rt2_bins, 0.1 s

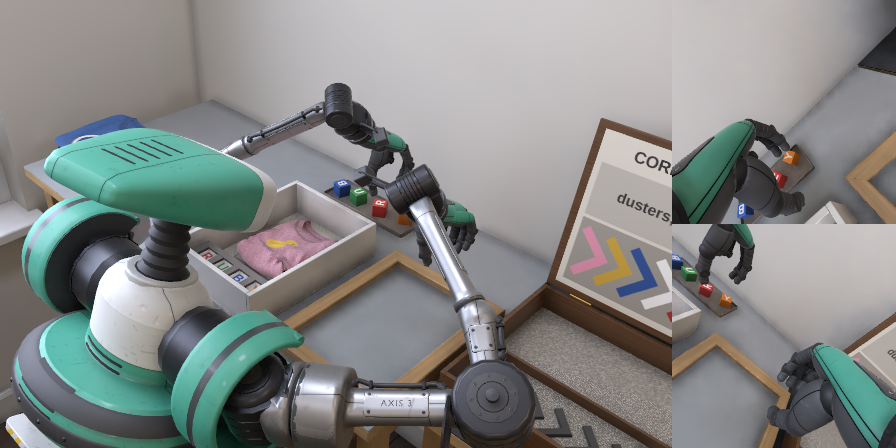R 544 -172 164, 9 1 -100, 99 12 9, 34, tips 15 22 125, 21 71 125, 4 71 125, -13 71 121, -28 74 109. L 671 42 153, 5 -1 -100, -98 19 -5, 56, tips 15 -10 125, 23 -81 126, 6 -81 126, -10 -40 66, -21 -39 59. Base. Camera -279 -724 873, 60 57 -56, 70 -72 2

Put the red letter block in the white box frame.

0 128 128 128 128 128 128 166 128 128 128 128 128 128 128 128 128 128 128 128 128 128 128 133 132 126 128 128 137 118 128 129 128 128 130 128 128 130 128 128 128 128 128 128 128 128 128 128
